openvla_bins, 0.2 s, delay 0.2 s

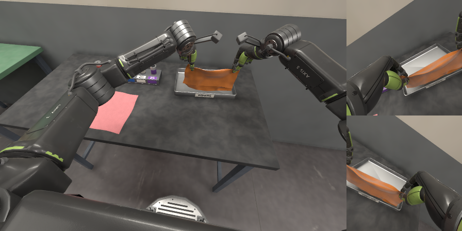R 272 -207 611, -16 50 85, 9 -85 51, 0, tips 16 38 124, 17 53 125, 7 45 64, -10 43 57, -22 41 52. L 85 -220 620, 18 53 83, -8 85 -52, 0, tips 15 -38 124, 17 -53 125, 6 -45 64, -10 -43 57, -22 -41 52. Base. Head 10 52. Camera 540, 0 -61 -79

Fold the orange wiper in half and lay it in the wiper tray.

128 128 126 128 128 128 0 128 128 128 128 128 128 128 128 128 128 128 128 128 128 128 128 129 126 128 128 128 0 128 128 128 128 128 128 128 128 128 128 128 128 128 128 128 135 128 128 128 128
